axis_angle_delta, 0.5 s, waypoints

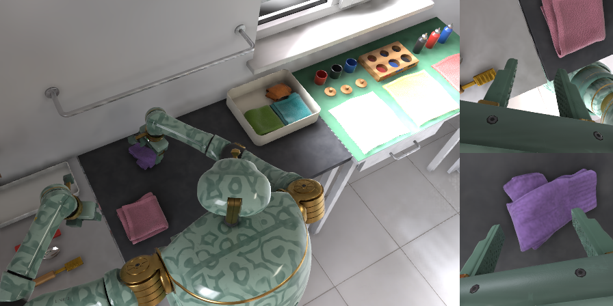R 624 17 58, 12 16 -98, 96 24 16, 81. L 391 302 207, 14 -27 -95, -54 -83 15, 45. Base. Camera -289 285 1451, 46 -32 -83, -49 -87 6

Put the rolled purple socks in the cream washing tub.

right position: 0.5 0.3 -3.3; rotation: -0.15 0.99 -0.01 2.7
base: 0.0 0.0 0.0
